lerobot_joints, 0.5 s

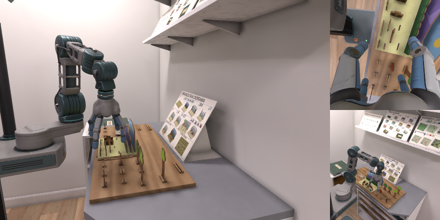R joints -21 90 2 116 -10 69 -20, 341 -194 134, 1 14 -99, 76 -64 -8, 123, tips 0 -71 163, 88 0 160, 0 70 164, -88 0 160. Torso joints 571. Base. Camera 200 -1030 410, 42 88 -20, 90 -43 1
{"j1.pos": -21.1, "j2.pos": 90.3, "j3.pos": 1.9, "j4.pos": 115.5, "j5.pos": -9.5, "j6.pos": 69.5, "j7.pos": -19.9, "grip.pos": 77, "thumb_x.pos": 0.0, "thumb_y.pos": -71.4, "thumb_z.pos": 163.2, "index_x.pos": 88.0, "index_y.pos": 0.0, "index_z.pos": 159.9, "middle_x.pos": 0.0, "middle_y.pos": 70.4, "middle_z.pos": 163.7, "ring_x.pos": -87.9, "ring_y.pos": 0.0, "ring_z.pos": 159.9, "t1.pos": 570.6, "forward.pos": 0.0, "left.pos": 0.0, "turn_left.pos": 0.0}

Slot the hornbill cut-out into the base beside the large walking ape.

{"j1.pos": -21.1, "j2.pos": 90.3, "j3.pos": 1.9, "j4.pos": 115.5, "j5.pos": -9.5, "j6.pos": 69.5, "j7.pos": -19.9, "grip.pos": 100, "thumb_x.pos": 0.0, "thumb_y.pos": -85.9, "thumb_z.pos": 157.6, "index_x.pos": 123.6, "index_y.pos": 0.0, "index_z.pos": 137.6, "middle_x.pos": 0.0, "middle_y.pos": 86.2, "middle_z.pos": 158.0, "ring_x.pos": -124.5, "ring_y.pos": 0.0, "ring_z.pos": 137.9, "t1.pos": 570.6, "forward.pos": 0.0, "left.pos": 0.0, "turn_left.pos": 0.0}
